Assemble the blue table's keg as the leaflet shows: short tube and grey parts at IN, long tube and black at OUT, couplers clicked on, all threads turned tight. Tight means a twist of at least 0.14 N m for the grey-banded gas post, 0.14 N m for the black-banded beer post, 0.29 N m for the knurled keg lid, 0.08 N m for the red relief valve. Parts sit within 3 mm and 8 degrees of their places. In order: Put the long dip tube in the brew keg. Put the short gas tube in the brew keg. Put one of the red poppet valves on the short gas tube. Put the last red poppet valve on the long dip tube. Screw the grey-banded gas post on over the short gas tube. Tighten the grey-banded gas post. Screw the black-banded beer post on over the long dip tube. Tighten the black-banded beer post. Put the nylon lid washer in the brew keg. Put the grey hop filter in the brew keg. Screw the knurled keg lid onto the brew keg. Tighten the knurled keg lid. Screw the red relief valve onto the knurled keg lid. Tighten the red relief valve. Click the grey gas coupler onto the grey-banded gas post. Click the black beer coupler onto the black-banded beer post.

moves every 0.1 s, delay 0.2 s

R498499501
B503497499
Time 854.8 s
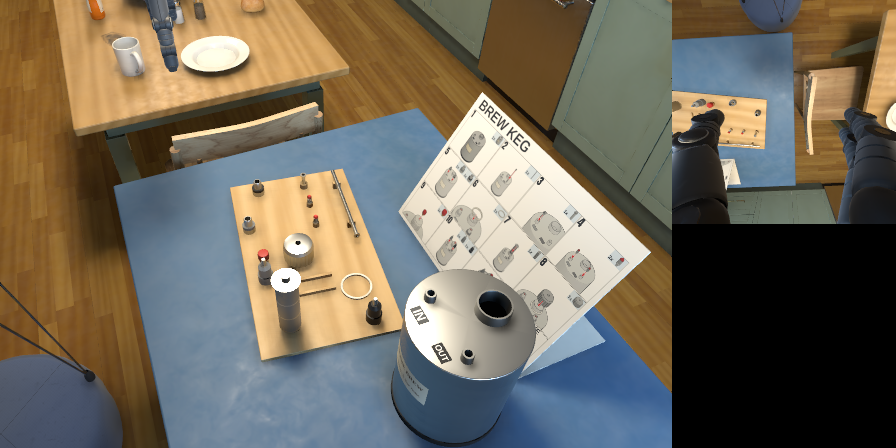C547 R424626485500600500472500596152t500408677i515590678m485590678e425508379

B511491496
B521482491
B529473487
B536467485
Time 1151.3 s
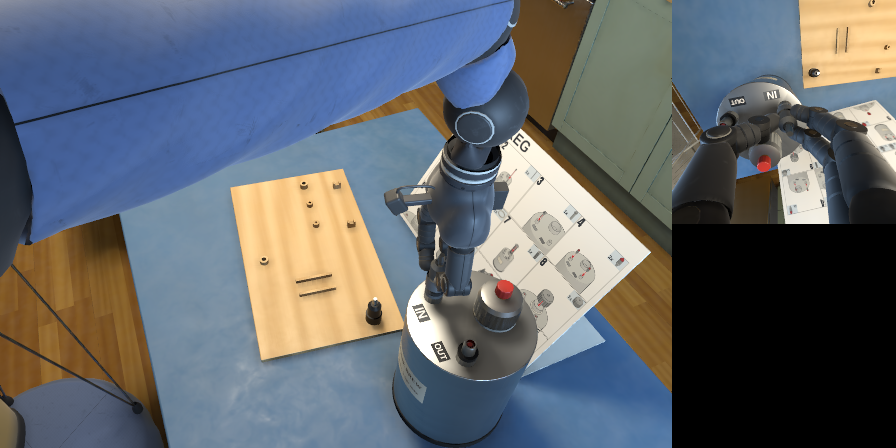C547 R536641360500600505493495600009t500484675i515517678m485515677e461525280

R498501500
R498501500
R499502500
hold
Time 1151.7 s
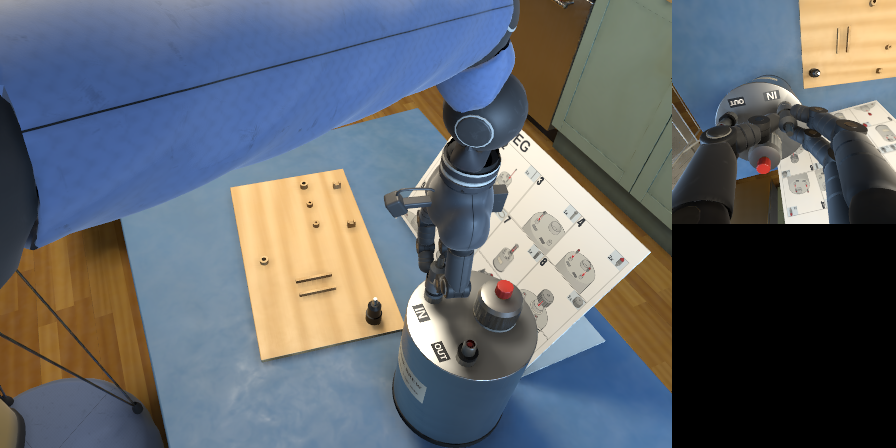C547 R536642360500600505493495600009t500484675i515517678m485515677e461526280

R499501500
R498501500
hold
hold
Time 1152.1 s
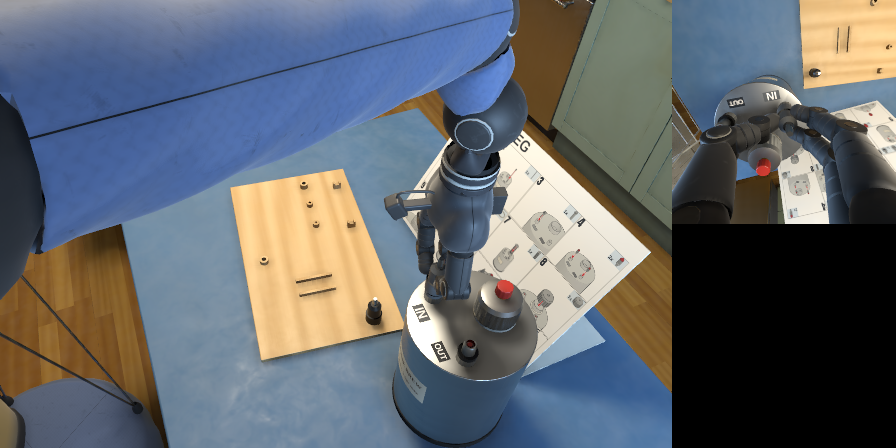C547 R536643360500600505493495600009t500484675i515517678m485515677e461527280

hold
R499499500
R499500500
R498503500
R498506500
R499510500
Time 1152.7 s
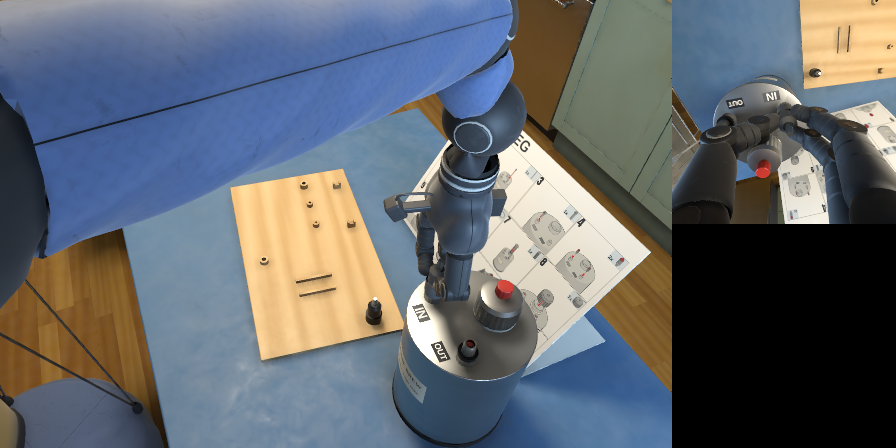C547 R536644360500600505493495600009t500484675i515517678m485515677e461527280

R499512500t500531483i500470485m500472486
R499513500t500533481i500472487m500473487
R499514500
hold
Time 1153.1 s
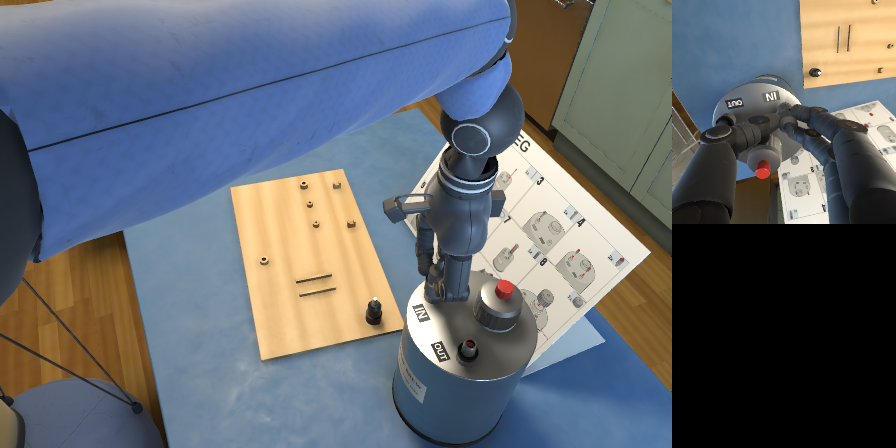C547 R536644360500600506493494600009t500485675i515517677m485515677e462528280

hold
hold
R498511500
R498508500
R498503500
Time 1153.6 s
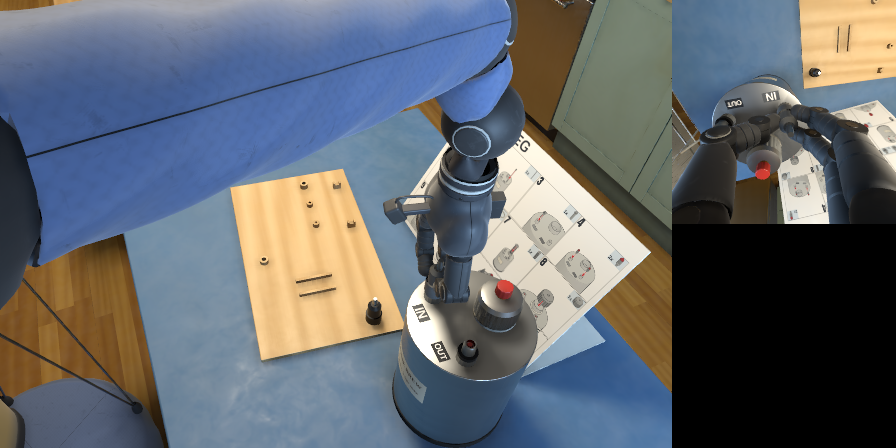C547 R536645360500600506493494600009t500485675i515518677m485515677e462528280

R498499500
R498496500
R498495500
hold
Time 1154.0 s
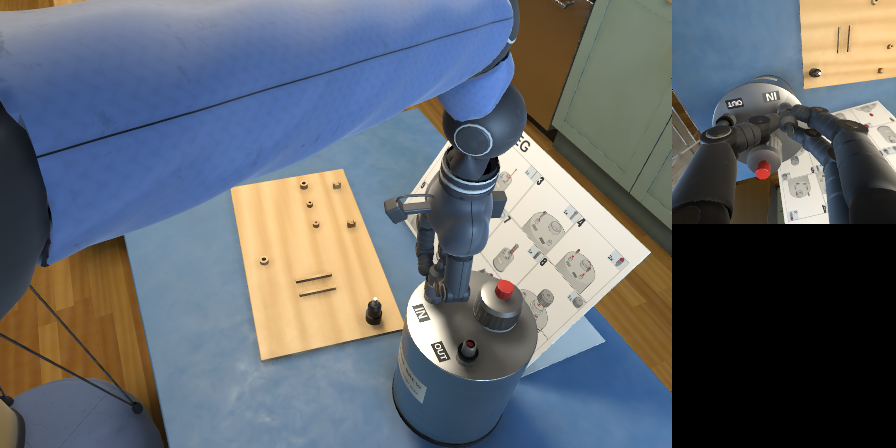C547 R536644360500600506493494600009t500485675i515518677m485515677e462528280

R498495501
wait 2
R499497501t500517492i500485494m500486494
R499497501500500500500t500500499i500499500m500499500
R499491501t500499500i500501500m500502500e500497503
R499483500t500498500i500503500m500503500e498492503
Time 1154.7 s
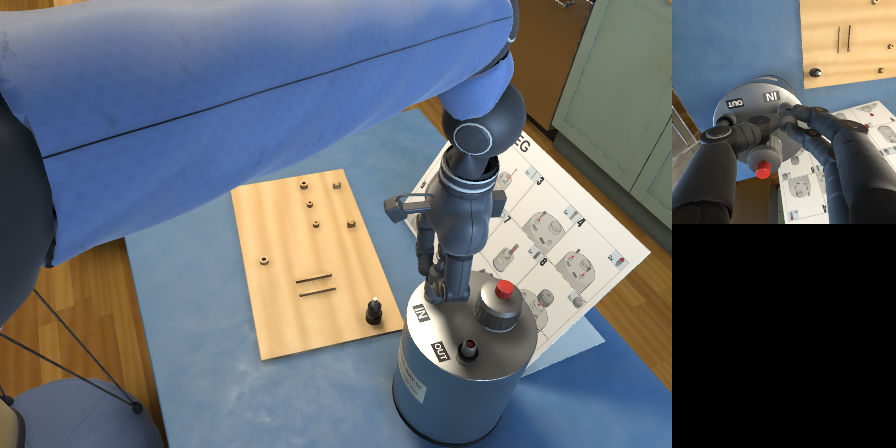C547 R536644360500600505494495600009t500485675i515518677m485516677e461528280

R499477501t500497499i500503499m500503499e497490503
R498476502500500500500t500491500i500507499m500509499e497491503
R495477506t500491501i500506500m500509500
R492478511t500492502m500507501
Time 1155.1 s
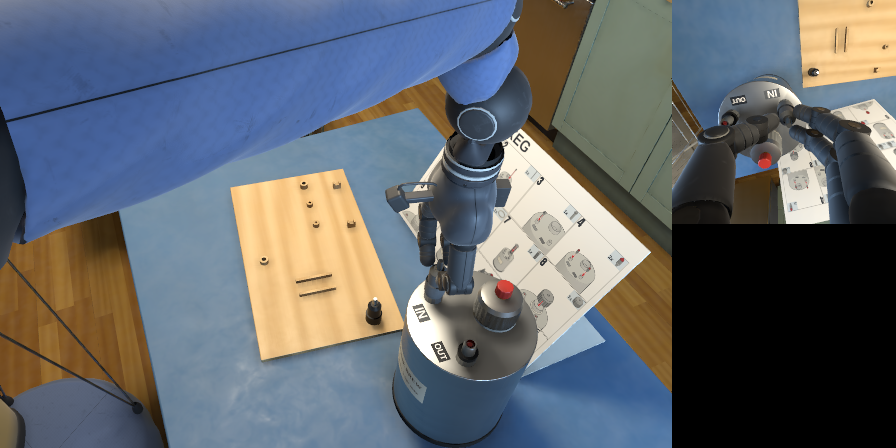C547 R537639360500600506494494600015t500482675i515521678m485518678e460524280

R485483522499499500500
R479490531499497500500
R476504535499496500500t500499500e506500518
R478518533499496500500t500499500
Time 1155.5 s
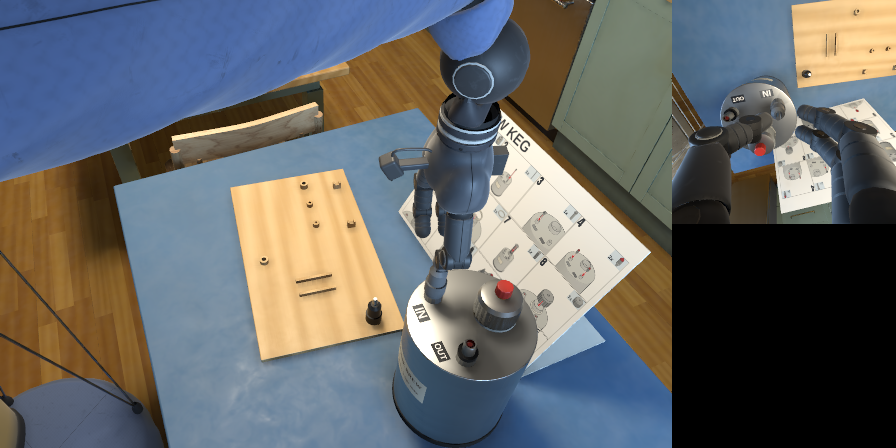C547 R532630367500600505492495600032t500472676i515527678m485527678e459519284

R481531528499495500500
R484540523499495500500
R487546518499495500500e514525514
R490548513500495500500e513525512
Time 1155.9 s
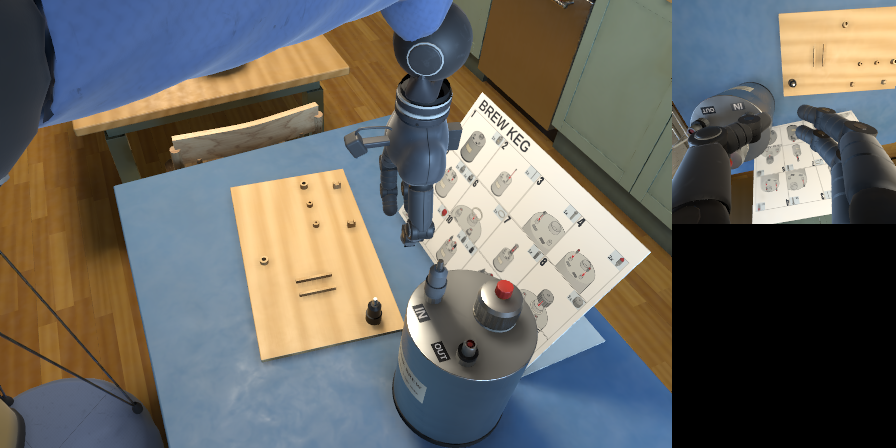C547 R525637379500600504487496599033t500472676i515527678m485527678e462521289

R492548510500495500500e513527511
R493548508499495499500e513529511
R495550506499495499500e512530511
R496548504500495499500e511530510
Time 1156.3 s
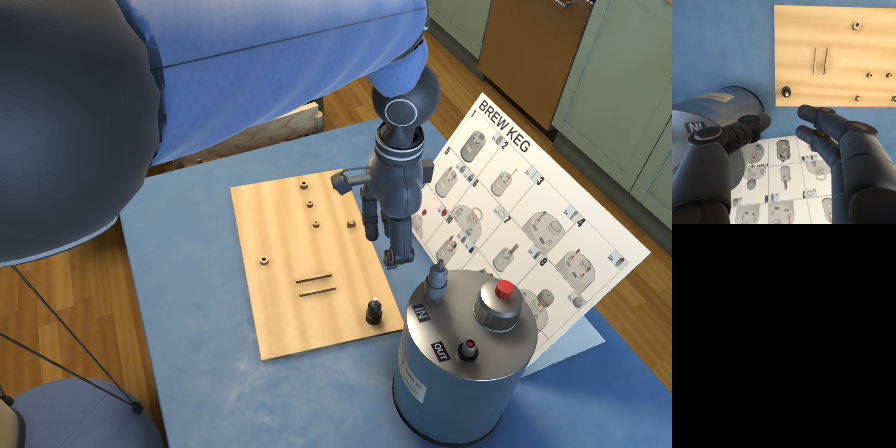C547 R520661385499600502478498598033t500471676i515527678m485527678e469534297

R497542503500496499500e509527509
R498534502500497499500
R498523501500498500500
R499513501500498500500
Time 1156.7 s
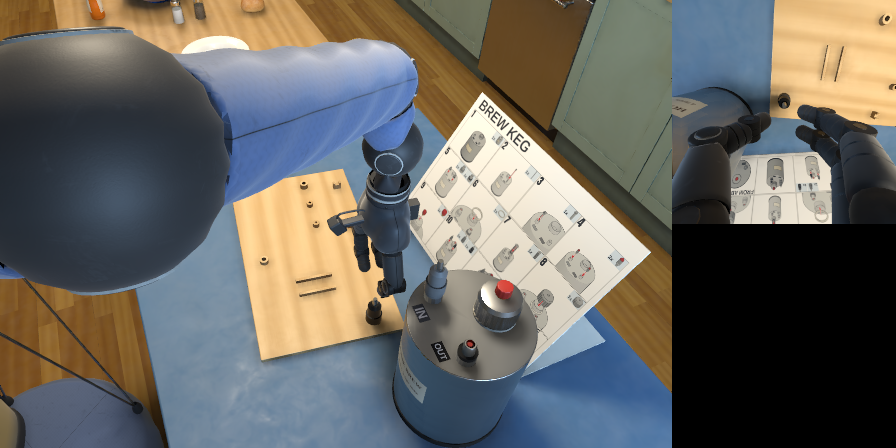C547 R520679386500600501472499596033t500471676i515527678m485527678e472542300

R499505501
hold
R499498500
hold
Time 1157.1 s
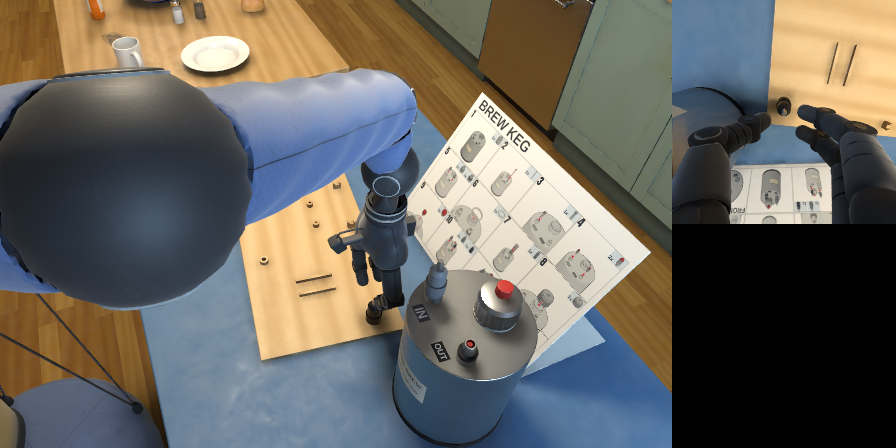C547 R519687386499600501470499595033t500471676i515527678m485527678e473547301

hold
hold
R499505500
R499511499
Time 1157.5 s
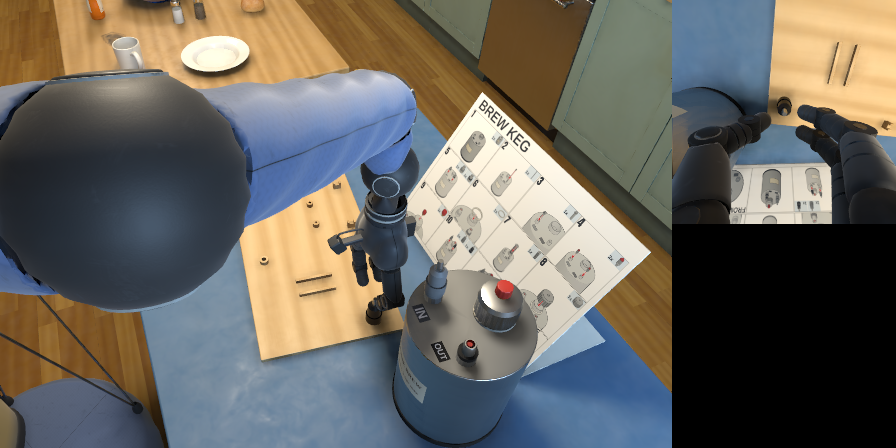C547 R519687386500600501470499595033t500471676i515527678m485527678e473547301

R499517499
R499519499
R499520500e504514507
R499517501500500499500
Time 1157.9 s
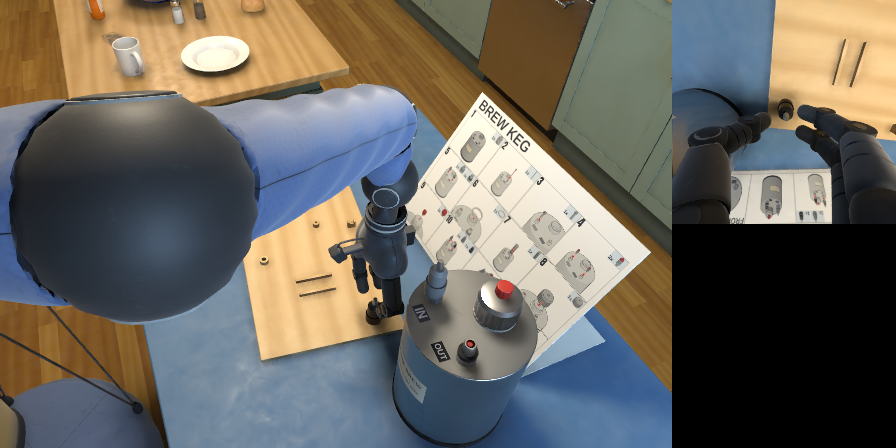C547 R519692386499600501470499595033t500471676i515527678m485527678e474550301

R498513501
R498508500
R499502501
hold
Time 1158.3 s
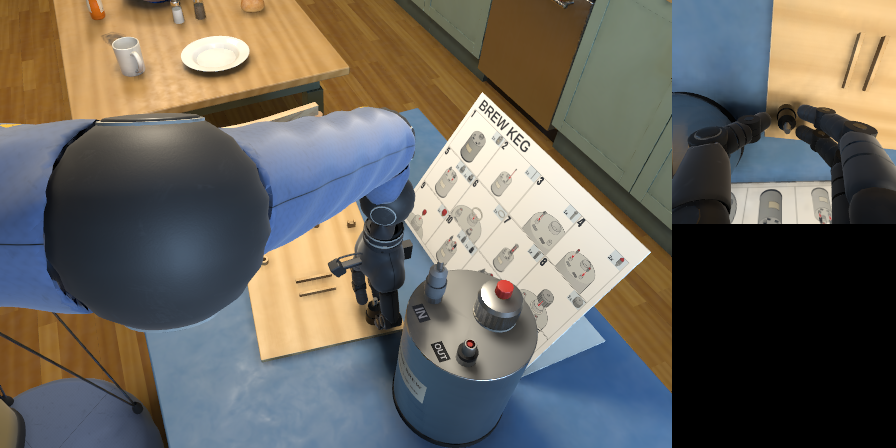C547 R519700386500600500470500595033t500471676i515527678m485527678e475555303

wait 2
Rt500505500i500496500m500495500
R499499500
Rm500495500
Rt500505500i500496500m500495500
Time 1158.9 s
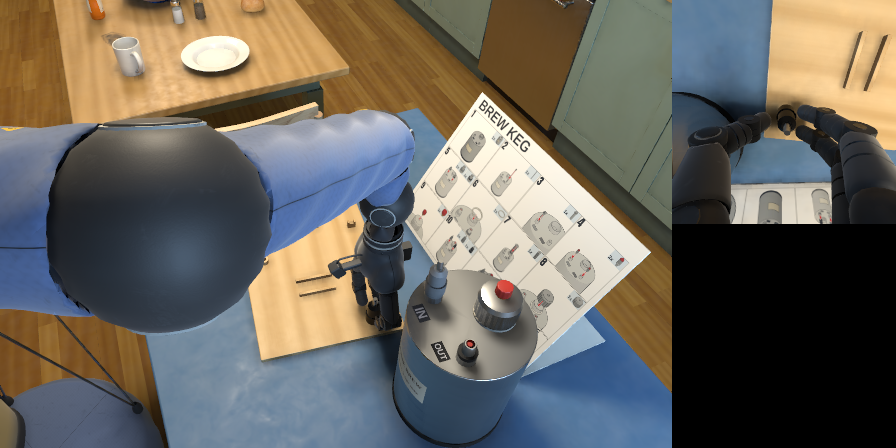C547 R520700386500600501470499595032t500472676i515526678m485527678e475556303

Rt500505500i500496500m500495500
Rm500495500
Rt500505500i500496500m500495500
Rt500505500i500496500m500495500
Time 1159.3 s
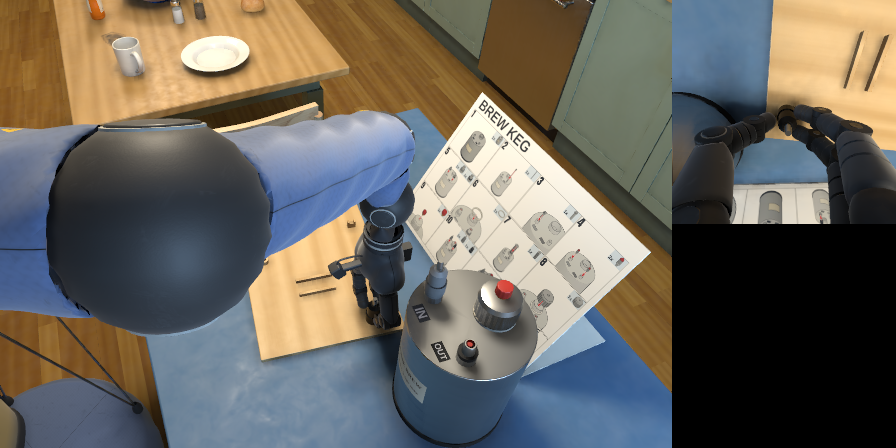C547 R520700385500600501470499595020t500479676i515521678m485520678e475556303

Rt500499500i500496500m500499500
Rt500502499i500499500m500498499
Rt500505498i500497499m500496498
Rt500508497i500497498m500495498
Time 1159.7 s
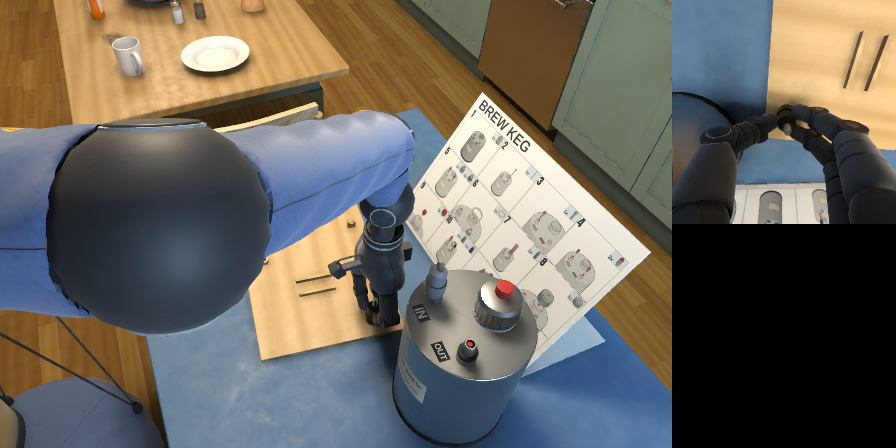C547 R520700385500600501470499595015t500480677i515519678m485517679e475556303

hold
Rt500507497i500495498m500494498
hold
hold
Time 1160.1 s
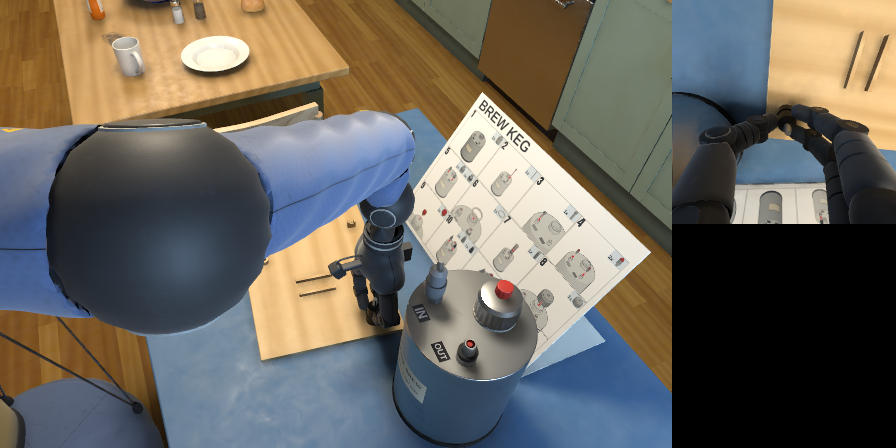C547 R520700385500600501470499595013t500482676i515519678m485517678e475556303

R499490501t500515494i500488496m500488495
R499480501t500526487i500479491m500478490
R499467501t500535480i500472487m500471486
R499459499e495477497
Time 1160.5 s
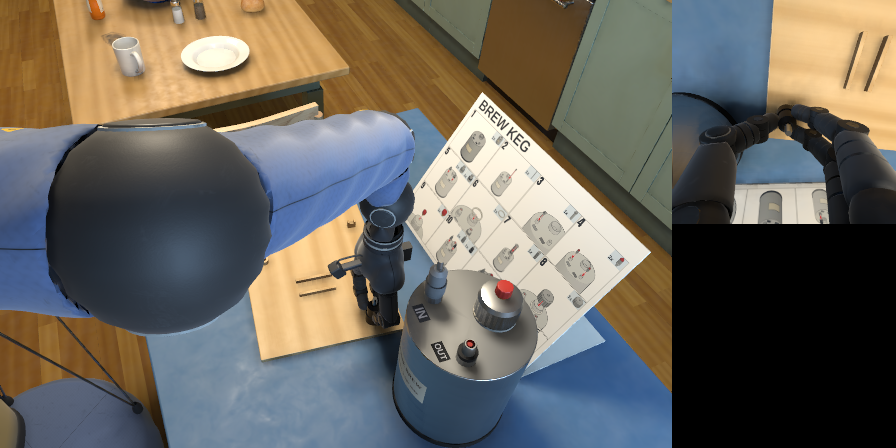C547 R520699385500600501470499595012t500483676i515518677m485516678e475555303

R499451499e493471496
R500446499i500472487e492471495
R501445498500499501500e491472493
R501445497e490472494
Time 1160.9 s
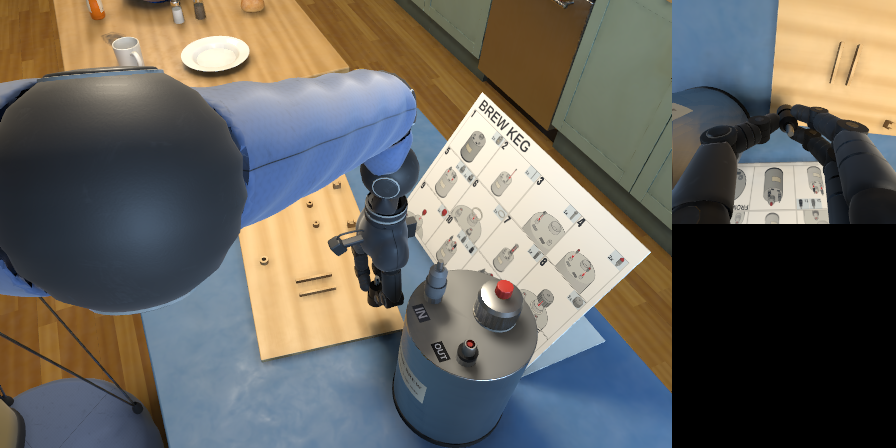C547 R520680385501600501470499595009t500485675i515518677m485516678e471541299

R502446495500499500500e489471494
R503446494500499500500
R504445493
R505446492500499501500
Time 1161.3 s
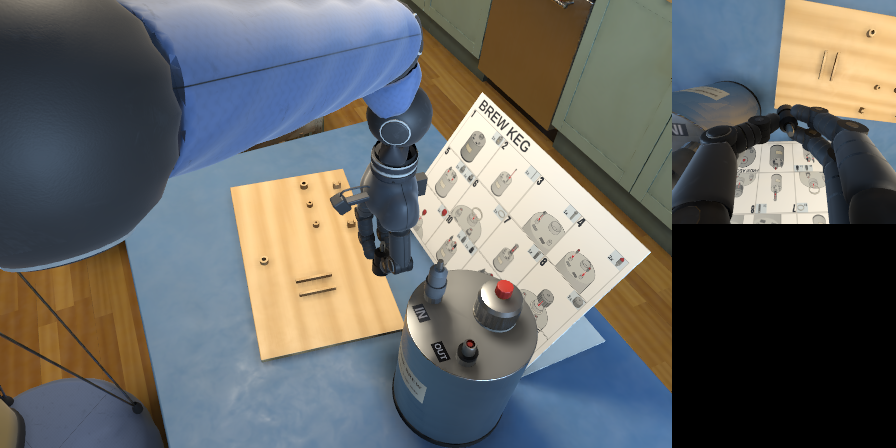C547 R521660383500600501469499595009t500485675i515518677m485516678e467531296

R506447491e488474497
R506448489e487473498
R507448487e487475498
R509449484500499500500e488479497
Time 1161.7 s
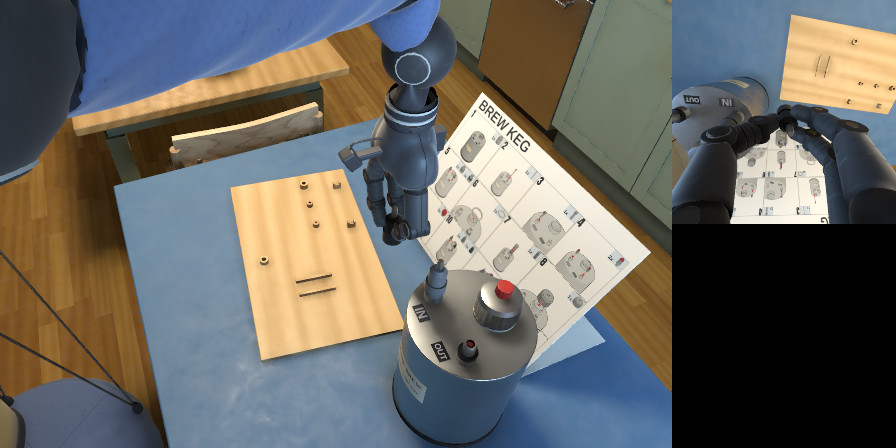C547 R523637379500600502467498594009t500485675i515518677m485516678e462519292

R511450481e488480498
R513453478500499500500t500532482e488481499
R515457475e489481501
R517461471500499501500e486475506
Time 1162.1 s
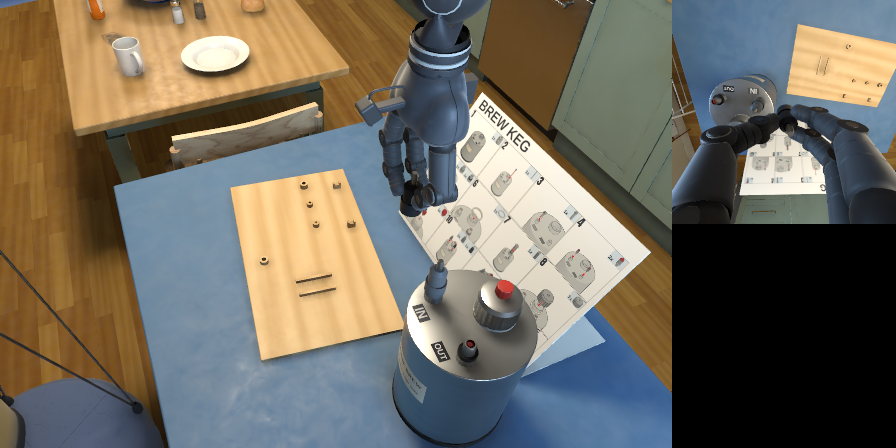C547 R528613371500600503466497594009t500485675i515518677m485516678e453506288

R520470466e489480506
R522482463e496494501
R523502463499499499500e503507496
R521518465e508515494
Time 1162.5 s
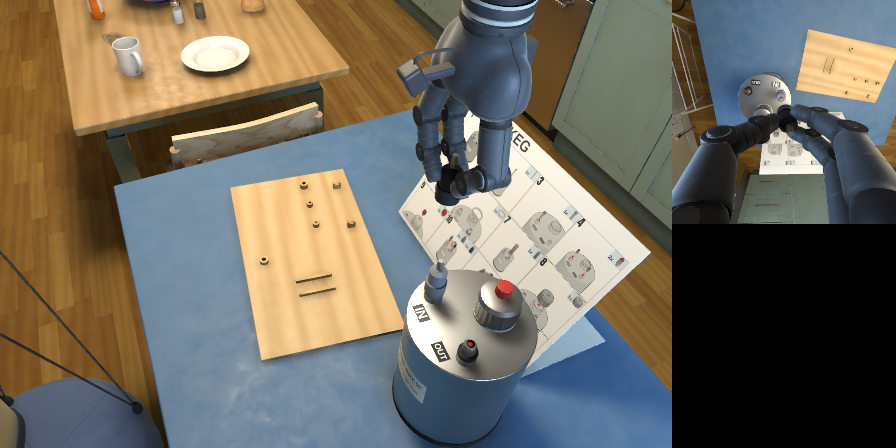C547 R536599359499600503465496594009t500485675i515518677m485516678e448498289

R517533472500499500500e514526489
R513542479e516532487
R508547485e515532489
R504548490500499499500e514530491
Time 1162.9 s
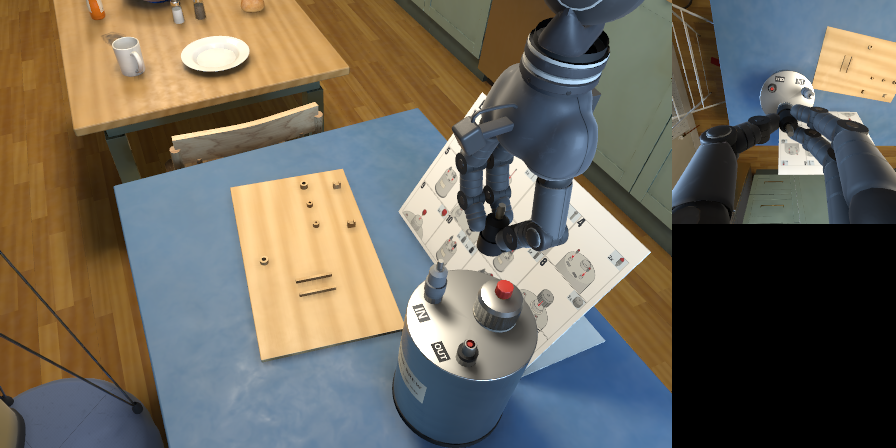C547 R545606344498600503464496593009t500485675i515518677m485516678e451503285

R501543495e512526493
R500536498
R499525500
R499515500e508519497
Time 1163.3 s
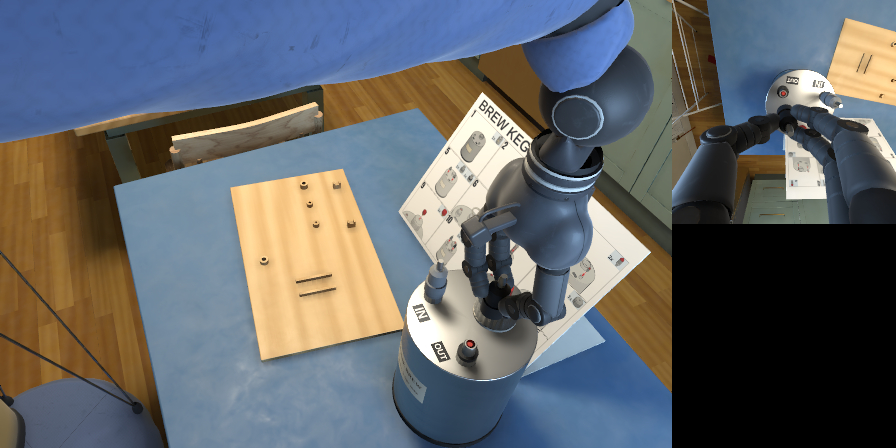C547 R549629339498600504463496593009t500485675i515518677m485516678e456517280

R498505501
hold
hold
hold
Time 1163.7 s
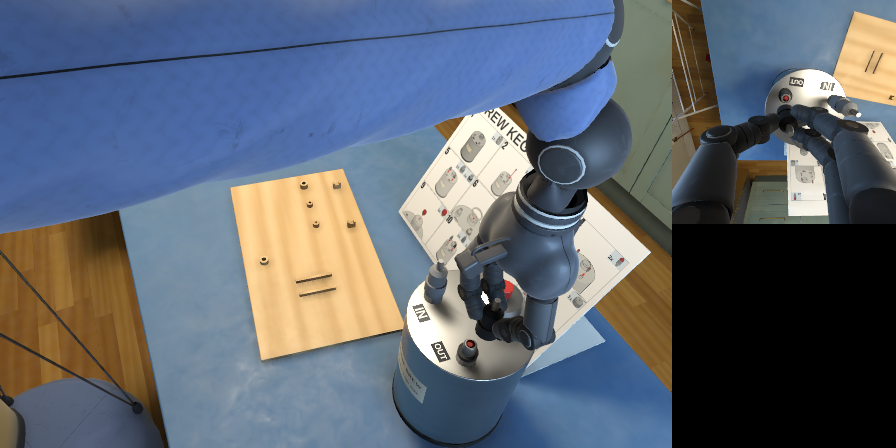C547 R549635338499600504463496593009t500485675i515518677m485516678e457520278

hold
hold
R498499500
R496499499
R495500499501500500500
